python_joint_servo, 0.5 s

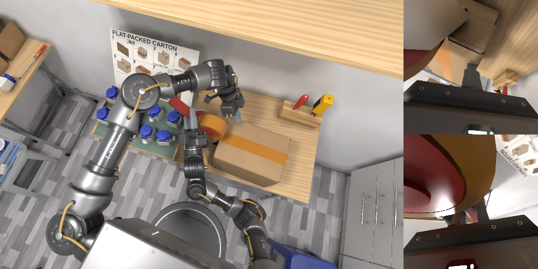R joints 36 -6 -80 98 56 -15 -47, 526 165 314, 80 45 41, -3 71 -71, 22. L joints 103 5 -118 61 -44 51 81, 611 -8 219, -22 -52 -83, 96 3 -27, 0. Torso joints 765. Base. Camera 226 -11 1046, 31 13 -94, 40 -91 1
right.servo_j([0.633, -0.113, -1.398, 1.710, 0.976, -0.270, -0.814])
right.gripper.move(0.022)
left.servo_j([1.801, 0.088, -2.064, 1.057, -0.760, 0.884, 1.407])
left.gripper.move(0.000)
torso.move(0.765)
base.move(0.000, 0.000, 0.000)

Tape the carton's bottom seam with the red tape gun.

right.servo_j([0.622, -0.087, -1.367, 1.761, 1.017, -0.218, -0.728])
right.gripper.move(0.000)
left.servo_j([1.788, 0.073, -2.079, 1.039, -0.760, 0.884, 1.404])
torso.move(0.764)
